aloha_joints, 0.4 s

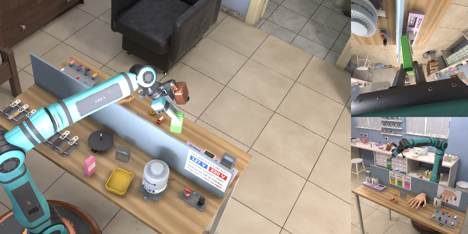R joints 20 -13 99 -34 67 56, 546 -298 324, 24 -63 -74, 94 35 0, 22. Base. Camera -483 -758 1583, 61 27 -75, 53 -84 13
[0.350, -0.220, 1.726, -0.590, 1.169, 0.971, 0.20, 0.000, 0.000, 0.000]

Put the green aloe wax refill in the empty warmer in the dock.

[0.451, -0.008, 1.613, -0.651, 1.189, 1.162, 0.15, 0.000, 0.000, 0.000]
